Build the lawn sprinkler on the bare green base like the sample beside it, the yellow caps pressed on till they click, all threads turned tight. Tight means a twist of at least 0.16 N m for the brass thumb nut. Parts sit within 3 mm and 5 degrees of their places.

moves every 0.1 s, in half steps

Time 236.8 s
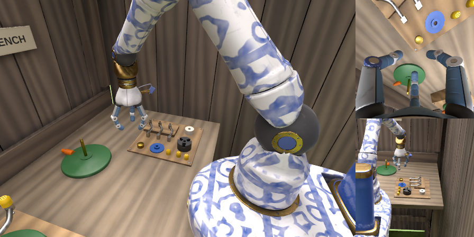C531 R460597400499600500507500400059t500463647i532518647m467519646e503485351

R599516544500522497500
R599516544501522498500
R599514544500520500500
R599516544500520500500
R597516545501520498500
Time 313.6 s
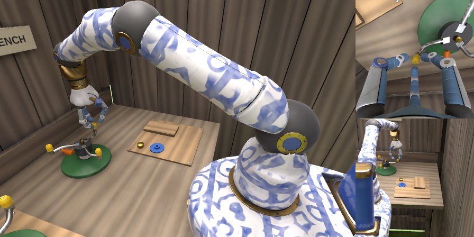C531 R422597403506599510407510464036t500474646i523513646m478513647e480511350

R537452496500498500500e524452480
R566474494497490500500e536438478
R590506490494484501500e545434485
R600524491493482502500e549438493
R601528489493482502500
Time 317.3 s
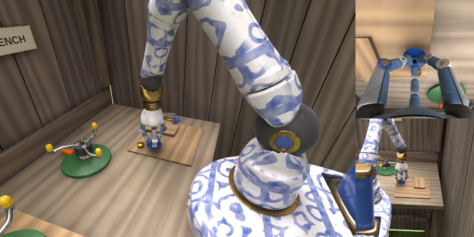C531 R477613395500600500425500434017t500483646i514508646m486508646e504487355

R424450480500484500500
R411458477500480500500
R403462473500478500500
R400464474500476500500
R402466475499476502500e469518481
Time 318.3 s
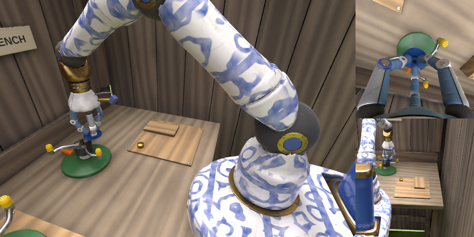C531 R426593381501600500456500410017t500483646i514508646m486508646e490495344

R439494484
R462506490
R483508496499498502500
hold
hold
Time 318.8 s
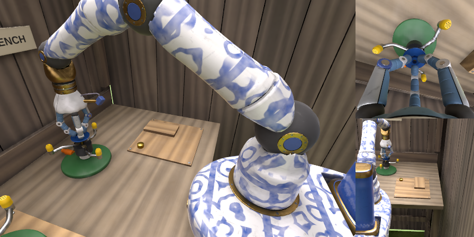C531 R418594379500600499458499409017t500483646i514508646m486508646e485501345

R502500501502500501500
hold
hold
R500502500
R498508499m509494496
R500512497
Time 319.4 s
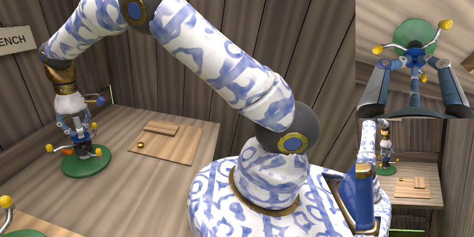C531 R418595379500600500458500409017t500483646i514508646m486509646e485501345

R501516498
R502518501
R499518502t500507497i491495495m510495495
R500516500
R500514500
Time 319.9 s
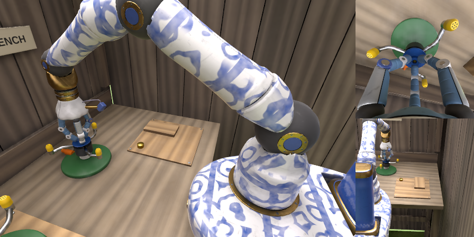C531 R418600379500600500458500409017t500483646i514508646m485509647e484503345

R500510500
R500506500
hold
hold
R500500500
hold
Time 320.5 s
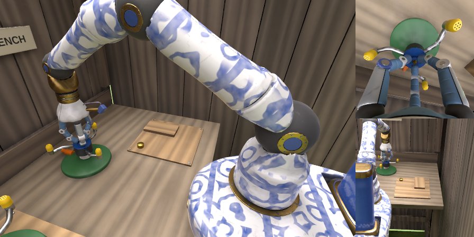C531 R418601379500600500458500409017t500483646i514508646m486509646e483503345

Rt500505498i493496497m507496497
Rt500502499i498499499m502499499
R500498500t500499500i501500500m499500500
R500496500t500499500i501501500m499501500
R500496500t500498500i501501500m499501500
R500496500t500498500i502501500m498501500
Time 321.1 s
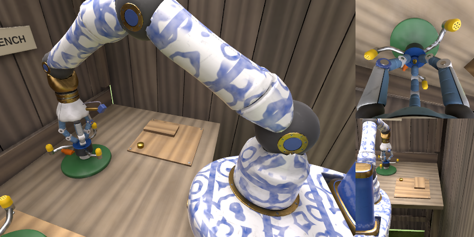C531 R418601379500600500458500409022t500481646i515509647m484510647e484503345

R500494500t500494500i505503500m495503500
R502484501t500489500i510506500m490505500
R507474503i509505500m491505500
R525468510500498500500i507504500
R545468518500492500500
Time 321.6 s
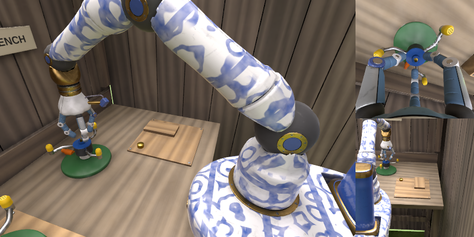C531 R422595381499600500459500409044t500470646i525515647m474515647e486499345

R561486526498482499500t500499500
R569506530498472499500
R570518531501468498500e530476514
R570522528501466498500e527480514
R570522528498466499500e528482520
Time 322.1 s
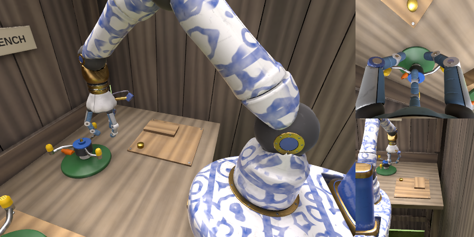C531 R440598389500600500486500401046t500469646i527515647m473515647e495491349

R570522531498466499500
R570524531500466500500
R569524530500468500500
R567528528501474498500
R561530526501480498500
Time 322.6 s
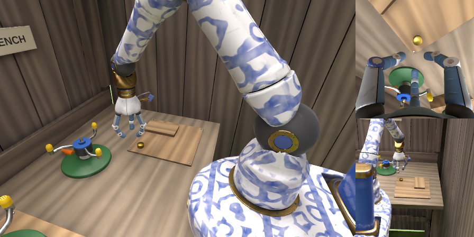C531 R459605397500600500514500401046t500469646i527515647m473515647e503487356

R543530520
R524526512500496500500
R509516505
hold
hold
hold
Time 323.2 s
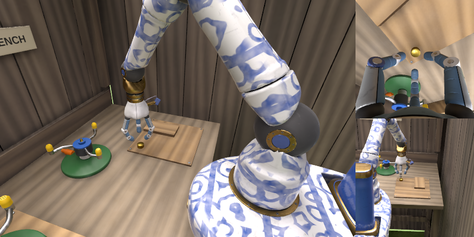C531 R464610399500600500517500402046t500469646i527515647m473515647e504488360

hold
R503514500t500505500i496497500m505497500
R504530498
R504540498t500505500i496498500m505497500
R503542500t500505500i496498500m505497500
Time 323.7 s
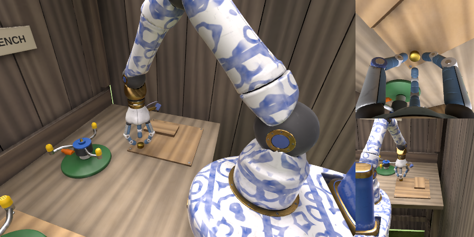C531 R464616399500600500517500402036t500475646i523513647m478513647e502491362

R502534501t500505500i496498500m505497500
R500522500t500505500i496498500m505497500
R500512500t500505500i496498500m505497500
Rt500505500i496498500m505497499
Rt500499500i496497500m501499499
Rt500502499i497498499m504497498
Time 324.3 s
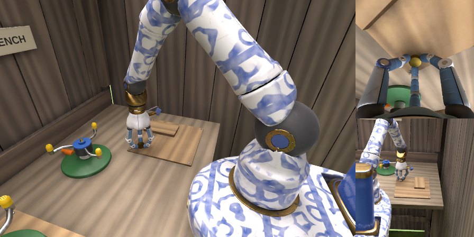C531 R465621399500600500517500402025t500480647i518510647m483510647e500494364

Rt500506497i494496496m508495496
Rt500508497i493496496m510495496
R498496499
R495484496
R487470494500498500500m508494496
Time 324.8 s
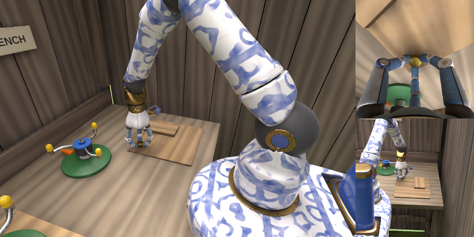C531 R464618399500600500517500402023t500481646i517510646m484510647e501493363

R469460488500484500500
R452454479500468500500
R442454476500458500500e495492478
R439458474500452500500t500507497i492496496m509494495
R436462474500450500500t500508497i491495496m510493495
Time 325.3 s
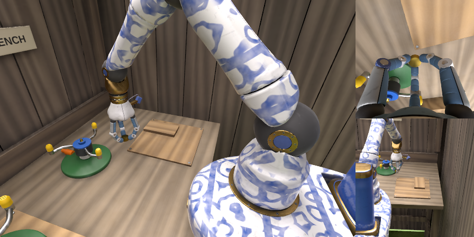C531 R450607393500600500550500413023t500481646i517510646m484509647e500491358

R436462474500448500500t500509496i490494495m511492494
R439462474500448500500e493508505
R439464474500450500500e497510516
R438462475500450500500e497516523
R435462476500450500500e493520525
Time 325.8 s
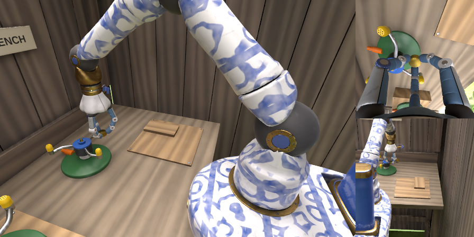C531 R432597385501600501585500447022t500481646i517510646m484509647e499493360

R433464474499456502500e487526523
R435468473499466502500e479532519
R448484479500480500500e479532516
R463500485
R481504492
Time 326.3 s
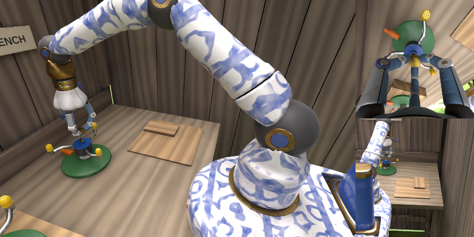C531 R419592380501600500594499466022t500481646i517510646m484509647e493501364

R495502496
hold
hold
hold
R500504497
R500510497
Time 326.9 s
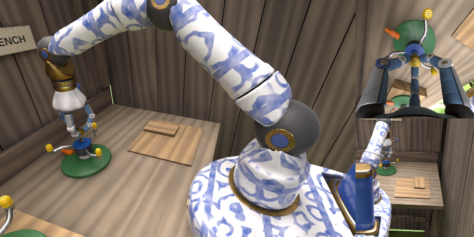C531 R419593379501600500594500466022t500481646i517510646m484509647e493501364

R500512497
R501512498i491495496m510493495
R501514498t500507497i493496497m508494496
R501516498t500506498i494497498m507494497
R500514500
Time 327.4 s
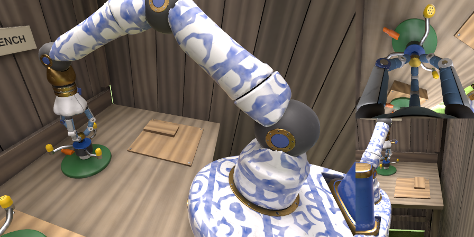C531 R419597379501600500594500466023t500481646i517510646m484509647e492503364

R500510500
R500506500
hold
R502502501
Rt500507497i493495497m508494496
R500502500t500508496i492494496m509494495
Rm510493495
R500502500500502500500t500509496i491494495
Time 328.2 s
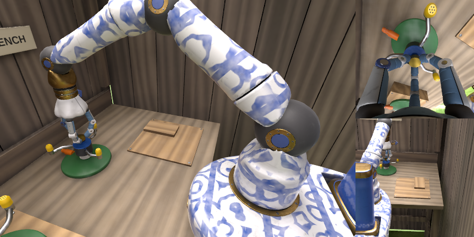C531 R418598379500600500594500466022t500481646i517510646m484509647e492503365

R500502500500512500500m511493494
R500502500500526500500
R500502500500546500500i490494495
R500502500500566500500m510492495
R500502500500586500500
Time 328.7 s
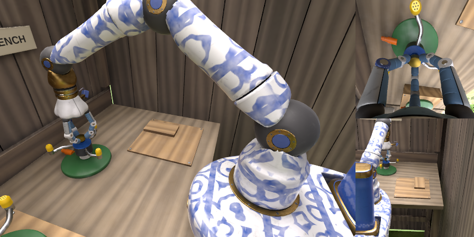C531 R418598379500600500578500438022t500481646i518509646m485509646e491503363

R500502500500602500500
R501502498500608500500
R501502498500610500500
R501502498500610500500
R501502498500610500500
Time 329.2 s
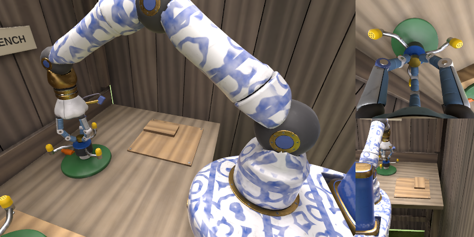C531 R418598379500600500491500400022t500481646i517509646m484509647e489501357

R501502498500610500500i490496496m510492495
R501502498500608500500
R501502498498608499500
R501502498498610499500
R501502496500610500500
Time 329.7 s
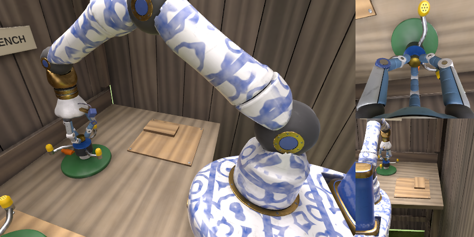C531 R418598379500600500411500455022t500481646i517510646m484509647e486501351

R501502496500608500500e488504467
R501502496500608500500
R501502496500610500500
R500502497500610500500
R500502497500608500500t500509496i492493496
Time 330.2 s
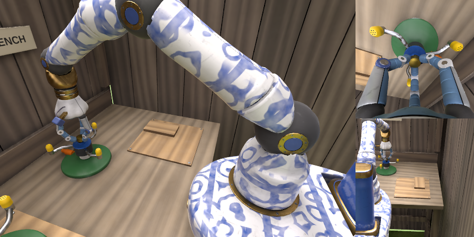C531 R419598379500600500414500552022t500481646i516510646m483509647e484502343

R500502497499608502500
R501502496499610502500
R499502494500610500500
R498502496500608500500
R498502496500608500500
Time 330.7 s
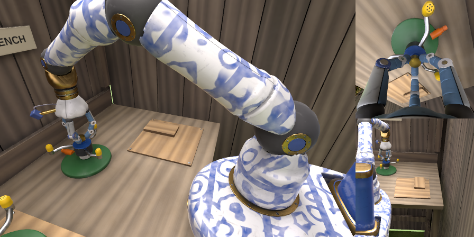C531 R419598379500600501488499599022t500482646i517510646m484510647e481504337

R500504497500610500500
R498504496500610500500i490494495m510490494
R500502497500608500500e486518473
R500502497500608500500
R498504496500608500500
